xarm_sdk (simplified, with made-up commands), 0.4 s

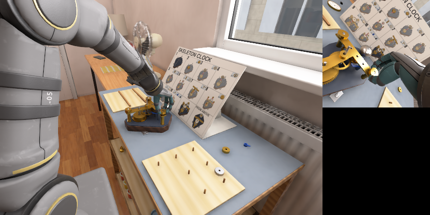R 429 294 91, -2 1 -100, 98 18 -2, 18, tips 12 24 104, 21 54 105, 5 56 105. Base. Camera 158 -196 428, 41 76 -50, 88 -47 1
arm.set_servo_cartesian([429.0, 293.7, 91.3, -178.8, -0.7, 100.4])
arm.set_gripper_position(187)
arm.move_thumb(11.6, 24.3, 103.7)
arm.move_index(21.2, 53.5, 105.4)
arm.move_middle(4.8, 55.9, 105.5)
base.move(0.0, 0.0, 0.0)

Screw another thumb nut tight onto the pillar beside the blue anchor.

arm.set_servo_cartesian([430.4, 292.6, 93.0, -180.0, -0.1, 42.5])
arm.set_gripper_position(34)
arm.move_thumb(14.3, 33.2, 101.6)
arm.move_index(19.1, 46.1, 103.3)
arm.move_middle(4.8, 46.9, 102.5)
base.move(-0.1, 0.0, 0.0)
